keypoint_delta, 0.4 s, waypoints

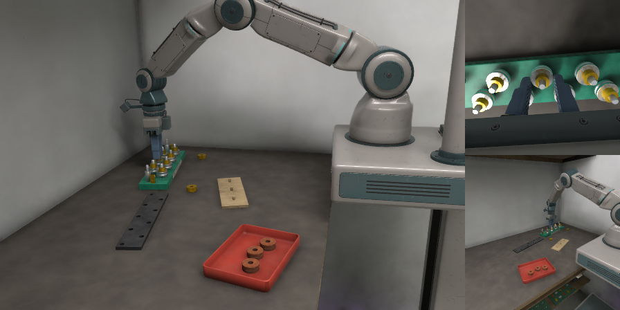R -238 394 1254, 1 100 1, 6 -1 100, 31. Base. Camera 1252, -1 31 95, 100 3 0

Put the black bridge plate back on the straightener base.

R503451475515500459484500541 B500500500
